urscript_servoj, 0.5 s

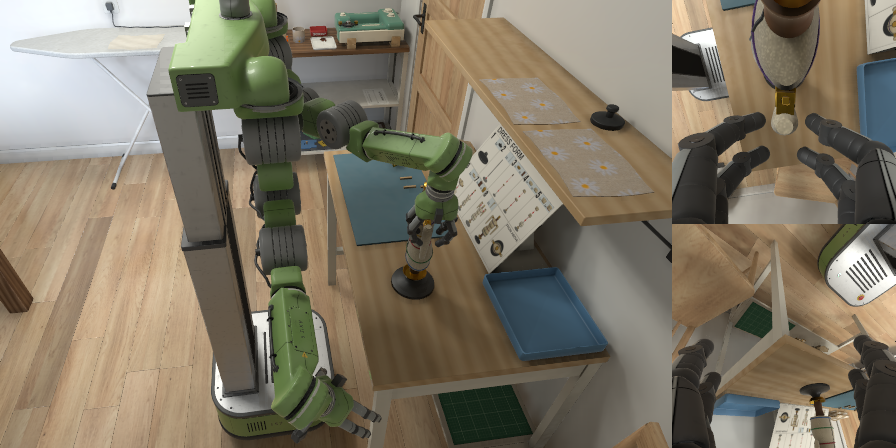R joints 89 -6 81 15 145 145 -92, 178 -568 121, 36 37 -86, -64 76 6, 126, tips 18 -74 147, 18 74 147, -18 74 147, -18 -74 147. L joints -56 53 35 19 54 -149 -77, 429 -269 283, 3 15 -99, 98 -20 0, 36, tips 19 27 147, 18 -25 147, -18 -22 146, -18 22 146. Torso joints 761. Base. Camera 85 -1042 1049, 11 74 -67, 99 -15 1
servoj([1.5571, -0.1008, 1.4158, 0.2617, 2.5306, 2.5380, -1.6053]) # right
rq_move(0) # right
set_thumb([0.018, -0.074, 0.147]) # right
set_index([0.018, 0.074, 0.147]) # right
set_middle([-0.018, 0.074, 0.147]) # right
set_ring([-0.018, -0.074, 0.147]) # right
servoj([-0.9732, 0.9209, 0.6179, 0.3367, 0.9500, -2.6024, -1.3440]) # left
rq_move(182) # left
set_thumb([0.019, 0.027, 0.147]) # left
set_index([0.018, -0.025, 0.147]) # left
set_middle([-0.018, -0.022, 0.146]) # left
set_ring([-0.018, 0.022, 0.146]) # left
set_torso([0.761])
set_base([0.000, 0.000, 0.0000])

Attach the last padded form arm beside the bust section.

servoj([-0.9743, 0.9909, 0.6282, 0.2632, 0.9721, -2.6269, -1.3056]) # left
rq_move(184) # left
set_thumb([0.019, 0.026, 0.147]) # left
set_index([0.018, -0.026, 0.146]) # left
set_middle([-0.018, -0.025, 0.146]) # left
set_ring([-0.018, 0.025, 0.146]) # left
set_base([0.000, 0.000, -0.0002])
